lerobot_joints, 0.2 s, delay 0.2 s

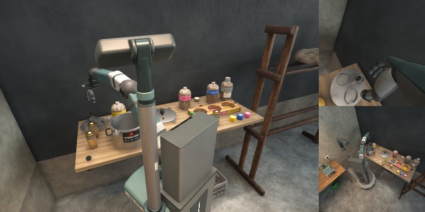R joints 0 33 62 49 3, 743 18 235, -1 4 -100, 100 -5 -1, 48, tips 15 15 124, 24 79 125, 7 79 125. Torso joints 487. Base. Camera -415 456 762, 65 -61 -46, -70 -71 -4
{"j1.pos": 0.0, "j2.pos": 32.7, "j3.pos": 61.9, "j4.pos": 49.1, "j5.pos": 3.4, "grip.pos": 50, "thumb_x.pos": 15.2, "thumb_y.pos": 15.4, "thumb_z.pos": 124.3, "index_x.pos": 23.8, "index_y.pos": 78.6, "index_z.pos": 125.1, "middle_x.pos": 6.6, "middle_y.pos": 78.9, "middle_z.pos": 125.1, "t1.pos": 487.2, "forward.pos": 0.0, "left.pos": 0.0, "turn_left.pos": 0.0}

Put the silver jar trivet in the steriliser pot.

{"j1.pos": -0.4, "j2.pos": 43.8, "j3.pos": 51.9, "j4.pos": 47.2, "j5.pos": 4.3, "grip.pos": 46, "thumb_x.pos": 14.7, "thumb_y.pos": 16.0, "thumb_z.pos": 124.2, "index_x.pos": 23.4, "index_y.pos": 77.4, "index_z.pos": 125.6, "middle_x.pos": 6.5, "middle_y.pos": 77.1, "middle_z.pos": 125.1, "t1.pos": 487.3, "forward.pos": -0.1, "left.pos": 0.0, "turn_left.pos": 0.0}
